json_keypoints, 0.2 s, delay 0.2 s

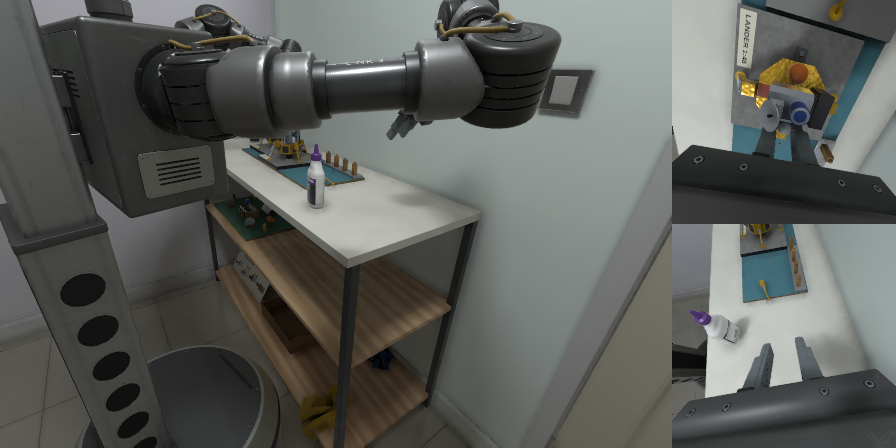R 541 -286 1020, 19 63 -76, 97 -21 6, 31. L 631 208 916, 0 1 -100, 97 -26 0, 19. Camera -169 -702 1146, 69 58 -43, 66 -75 4
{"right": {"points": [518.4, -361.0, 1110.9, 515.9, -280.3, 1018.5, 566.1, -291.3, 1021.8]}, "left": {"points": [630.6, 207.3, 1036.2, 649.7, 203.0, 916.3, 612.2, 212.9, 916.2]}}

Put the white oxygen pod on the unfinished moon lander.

{"right": {"points": [519.8, -360.9, 1110.9, 517.1, -280.1, 1018.5, 567.3, -291.2, 1021.8]}, "left": {"points": [630.6, 207.0, 1036.6, 657.0, 200.8, 916.6, 605.0, 214.6, 916.5]}}
